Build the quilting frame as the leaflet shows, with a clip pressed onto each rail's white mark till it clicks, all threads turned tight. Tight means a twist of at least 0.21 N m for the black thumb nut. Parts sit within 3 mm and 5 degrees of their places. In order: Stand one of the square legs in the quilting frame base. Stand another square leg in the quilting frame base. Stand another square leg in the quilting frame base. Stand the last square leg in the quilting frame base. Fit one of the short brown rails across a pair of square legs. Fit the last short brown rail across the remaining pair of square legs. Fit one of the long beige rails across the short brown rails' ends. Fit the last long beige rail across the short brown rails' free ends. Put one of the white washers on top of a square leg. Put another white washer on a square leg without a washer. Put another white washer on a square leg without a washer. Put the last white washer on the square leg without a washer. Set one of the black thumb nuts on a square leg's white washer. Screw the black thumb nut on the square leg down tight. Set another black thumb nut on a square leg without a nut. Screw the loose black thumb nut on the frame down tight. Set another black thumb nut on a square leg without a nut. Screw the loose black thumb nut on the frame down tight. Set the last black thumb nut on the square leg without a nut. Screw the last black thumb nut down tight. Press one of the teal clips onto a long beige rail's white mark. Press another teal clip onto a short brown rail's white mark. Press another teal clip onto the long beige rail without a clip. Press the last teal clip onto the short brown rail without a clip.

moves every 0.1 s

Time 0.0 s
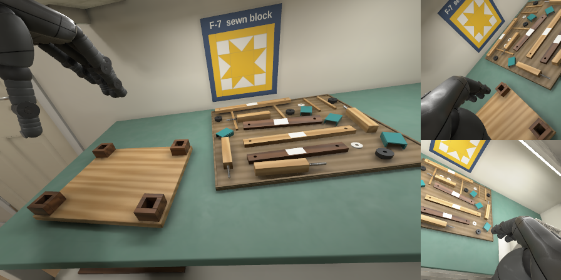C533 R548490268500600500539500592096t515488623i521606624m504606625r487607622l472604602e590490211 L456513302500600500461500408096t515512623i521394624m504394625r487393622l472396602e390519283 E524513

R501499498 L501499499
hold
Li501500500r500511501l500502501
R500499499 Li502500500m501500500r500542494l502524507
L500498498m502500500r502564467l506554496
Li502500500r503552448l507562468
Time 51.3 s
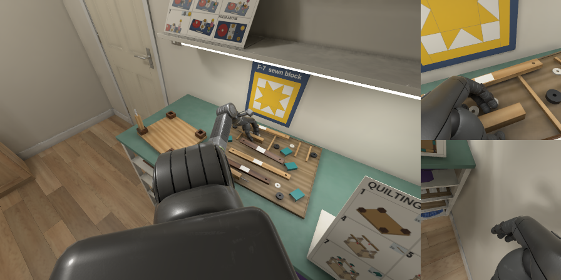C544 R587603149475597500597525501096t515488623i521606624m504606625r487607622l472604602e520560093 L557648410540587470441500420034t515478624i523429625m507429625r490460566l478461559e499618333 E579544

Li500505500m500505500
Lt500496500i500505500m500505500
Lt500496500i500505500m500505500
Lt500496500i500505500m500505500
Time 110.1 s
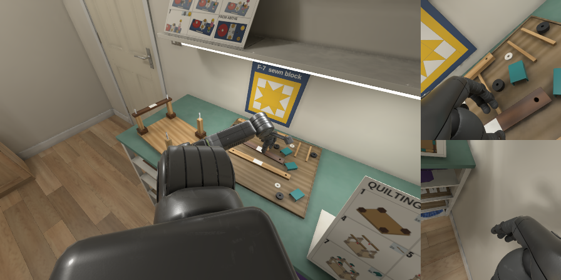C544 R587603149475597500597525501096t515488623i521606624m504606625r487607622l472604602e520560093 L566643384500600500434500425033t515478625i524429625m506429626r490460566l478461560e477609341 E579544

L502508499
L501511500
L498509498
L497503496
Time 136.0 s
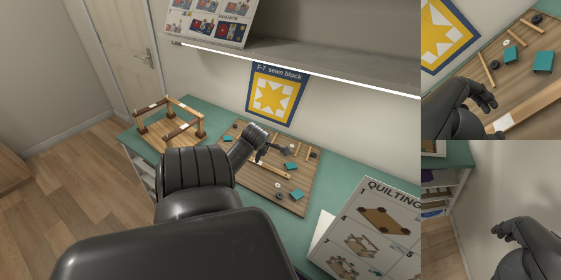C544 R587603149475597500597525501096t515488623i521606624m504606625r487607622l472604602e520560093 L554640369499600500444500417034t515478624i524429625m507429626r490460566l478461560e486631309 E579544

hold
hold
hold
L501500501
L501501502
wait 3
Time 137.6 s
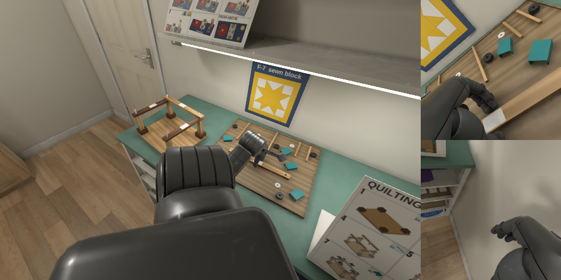C544 R587603149474597500597526501096t515488623i521606624m504606625r487607622l472604602e521560093 L554649370501600500443501418034t514478624i524429625m507429626r490460566l478461560e484631305 E579544

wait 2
Lt501499500
Lt501497500i500503500m500503500
Lt501495500i500505500m500506500
Li500505500
Lt500495500i500505500m500506500
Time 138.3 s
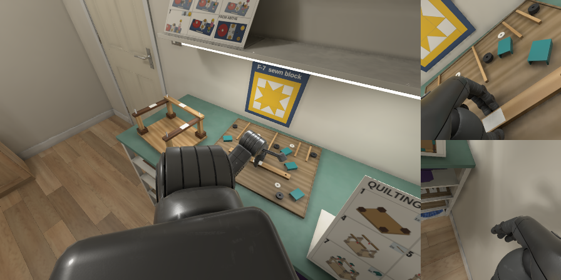C544 R587603149474597500597526501096t515488623i521606624m504606625r487607622l472604602e521560093 L554649370500600500443501418026t515475624i524434625m507434626r490460566l478461560e484631306 E579544

Lt500495500i500505500m500506500
Lt500495500i500505500m500506500
Lt500498499i500501499m500502499
L500501501t501492498i499503499m499504498r500500499l500500499
Lt501486496i499505498m499506497r500500497l501500497
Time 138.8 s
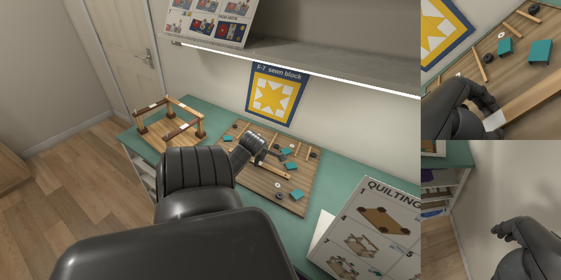C544 R587603149474597500597526501096t515488623i521606624m504606625r487607622l472604602e521560093 L554649370500600500443501418023t515474624i524437625m506437626r490460565l478461559e484631306 E579544

Lt502482495i499507498m499508497
L501499501i499507498r500500497
L501493501i499508498r500500497l501500498
L501484501t501484496l501500498
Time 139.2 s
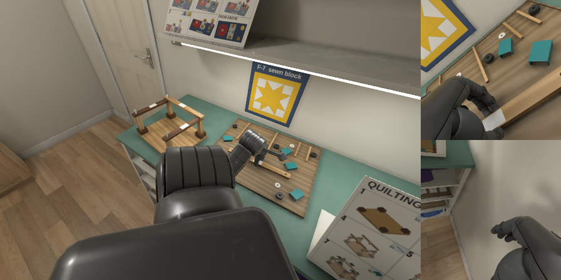C544 R587603149474597500597526501096t515488623i521606624m504606625r487607622l472604602e521560093 L554647370500600500443501418021t515473624i524437625m506437626r490460562l479461556e484631306 E579544

L499474501502501499500r500500497l500500498
L496466501503501498500r500500497l500500498
L487458503504501497500
L478453505505501496500r500499498l500499498
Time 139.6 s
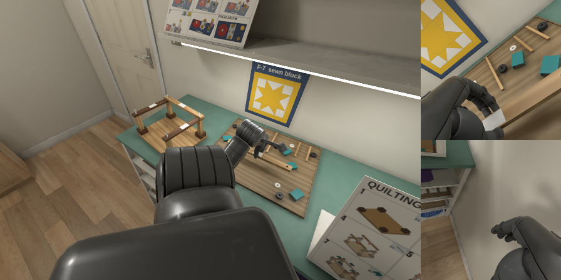C544 R587603149474597500597526501096t515488623i521606624m504606625r487607622l472604602e520560093 L550632371504600505443507418021t515473624i524437625m506437626r491460559l479461554e484630310 E579544

L467455508506502496500
L461460510506502496500
L454466512506502496500r499499499l500499499
L451471512505502496500
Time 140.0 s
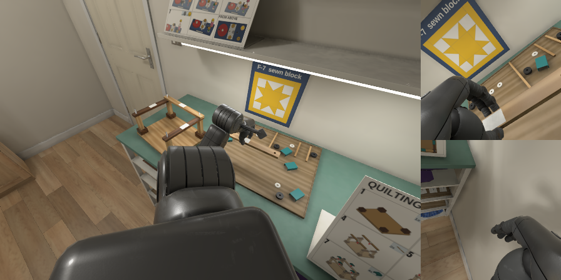C544 R587603149474597500597525501096t515488623i521606624m504606625r487607622l472604602e521560093 L534617375511598514441517421021t515473624i524437625m506437626r490459557l479459552e475628312 E579544

L448476513505502497500
L448479514504502497500t501484496r500499499l500499499
L446482515503502498500
L446485515502502499500
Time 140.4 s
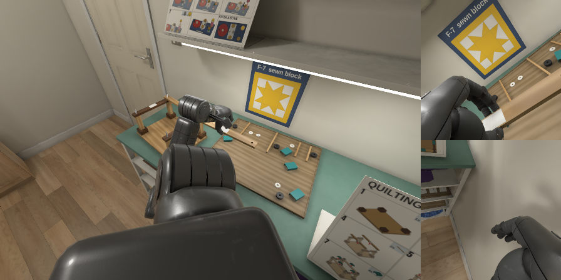C544 R587603149474597500597526501096t515488623i521606624m504606625r487607622l472604602e521560093 L512608381515597518440524424021t515473624i524437625m506437626r490458556l478458551e464625310 E579544

L445487515r500498499
L445489515500502500500
L444491515499502501500
L445493515498502502500
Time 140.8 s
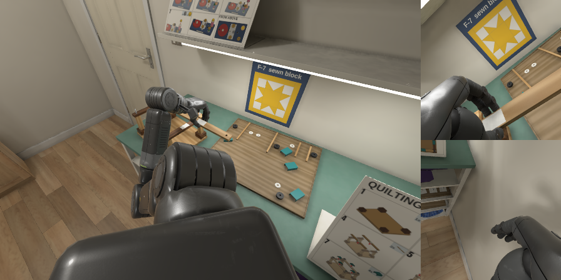C544 R587603149474597500597526501096t515488623i521606624m504606625r487607622l472604602e521560093 L489604387516597518437524426021t515473624i524437625m506437626r490457556l478458551e455619311 E579544

L445494515497502503500
L444495516497502503500e479481509
L445497516496501504500e480479510
L445498516495501505500e479476511
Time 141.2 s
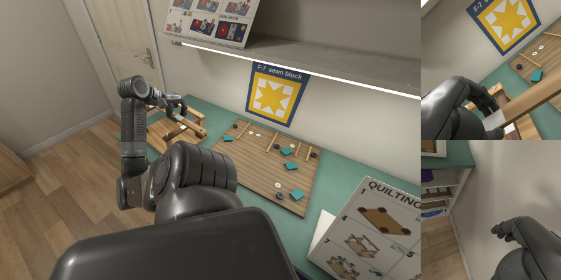C544 R588603149474597500597526501096t515488623i521606624m504606625r487607622l472604602e521560093 L466603393512599512435517426021t515473624i524437625m506437626r490457556l478458551e446612314 E579544

L445500516495502505500
L445502515495502505500
L447504515495501506500
L450506514495501506500
